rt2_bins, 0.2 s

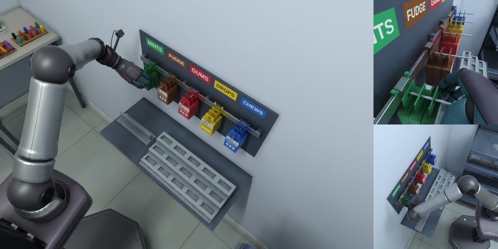R 670 6 318, 52 -14 -84, -26 -97 0, 53, tips 16 13 124, 20 81 125, 4 81 125, -12 75 122, -28 77 109. Base. Camera 6 -471 1144, 52 20 -83, 42 -91 4

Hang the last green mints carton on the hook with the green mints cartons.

0 128 128 128 128 128 128 151 127 120 129 128 133 128 128 132 129 128 128 128 128 128 128 128 128 128
